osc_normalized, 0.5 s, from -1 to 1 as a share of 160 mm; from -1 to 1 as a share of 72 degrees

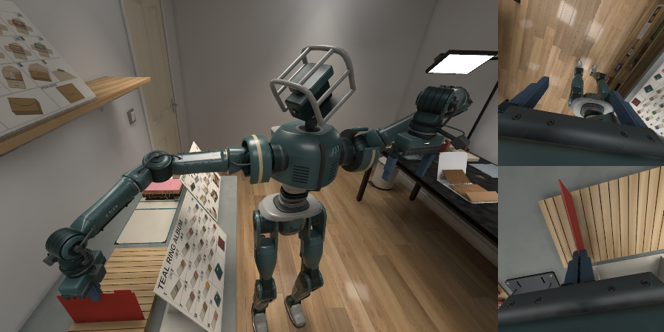R 287 -728 1014, 0 1 -100, -98 18 0, 1. L 312 163 1317, 0 0 -100, 0 -100 0, 110. Base. Camera 740 -409 1649, -84 21 -50, 24 97 2

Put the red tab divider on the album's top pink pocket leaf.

[0.005, 0.002, 0.056, 0.000, 0.000, 0.000, 0.99, 0.000, 0.000, 0.000, 0.000, 0.000, 0.000, -1.00, 0.000, 0.000, 0.000]
